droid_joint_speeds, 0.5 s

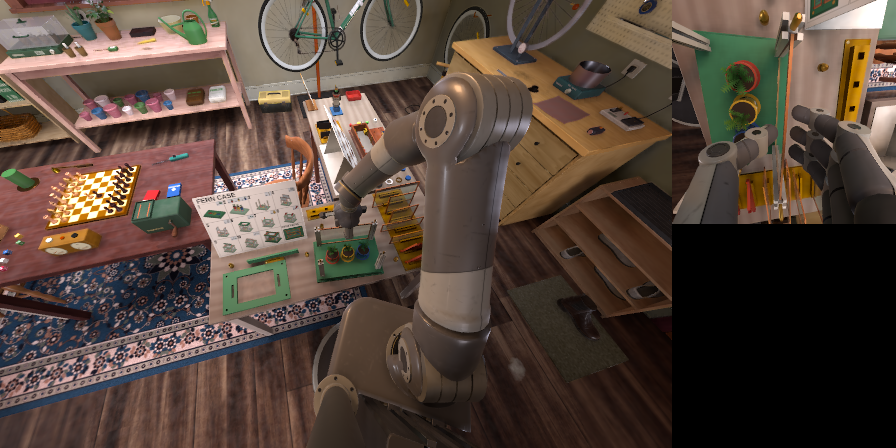R joints -17 36 19 121 -41 24 33, 466 268 162, 11 6 -99, 90 41 12, 15, tips 0 -20 176, 30 18 178, 0 18 178, -30 18 178. Torso joints 892. Base. Head 16 58. Camera 6 176 946, 50 15 -85, 28 -96 0

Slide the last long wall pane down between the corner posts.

[0.38, -0.19, 0.28, -0.13, 0.16, 0.41, -0.58, 0.90, 0.000, 0.000, 0.000, 0.000, 0.000, 0.000, 0.000, 0.000, 0.000, 0.000, 0.000, 0.000, 0.000, 0.000, 0.000, 0.000, 0.00, 0.00]
